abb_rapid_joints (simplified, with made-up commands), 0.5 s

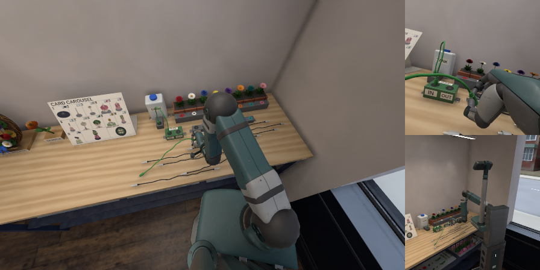R joints -36 61 125 -72 33, 467 330 100, 24 58 -78, 92 12 37, 1, tips 17 35 105, 19 57 108, 7 45 64. Torso joints 775. Base. Head 10 57. Camera 9 185 893, 53 9 -84, 17 -99 0
MoveAbsJ [-35.7,61.2,124.6,-72.4,33.2], v10, fine, tool0;
g_MoveTo 1.0;
Set_thumb [17.2,34.8,105.4];
Set_index [19.4,57.1,107.9];
Set_middle [6.7,44.6,63.7];
Set_torso [775.1];
Set_base [0.0,0.0,0.0];
Set_head [9.8,57.2];

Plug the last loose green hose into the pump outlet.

MoveAbsJ [-39.5,67.9,102.1,-59.3,61.4], v300, fine, tool0;
g_MoveTo 0.1;
Set_thumb [19.0,48.3,98.2];
Set_index [21.2,43.4,99.2];
Set_middle [6.7,43.9,64.4];
